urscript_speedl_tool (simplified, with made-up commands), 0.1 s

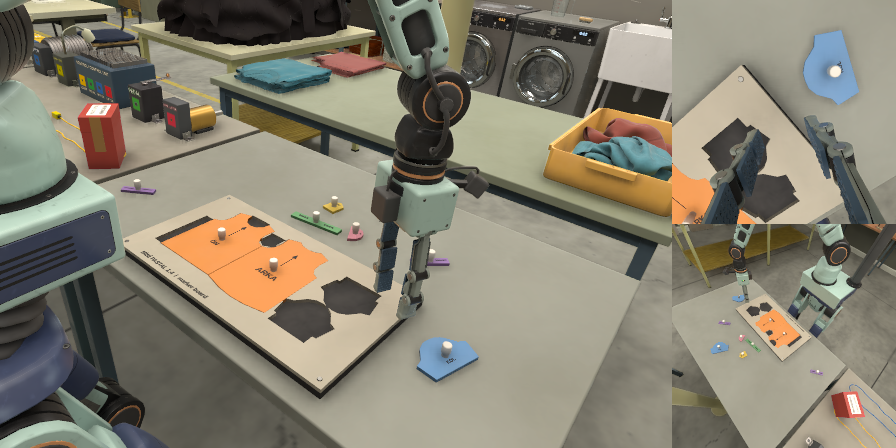R 113 431 542, -2 100 0, 44 1 -90, 50. Base. Camera 498, 4 52 85, 100 -7 0

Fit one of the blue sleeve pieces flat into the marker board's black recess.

speedl(in_tool([0.075, 0.136, 0.032, -0.03, 0.02, -0.73]), a=5)
rq_move(163)
set_base([0.000, 0.000, 0.00])
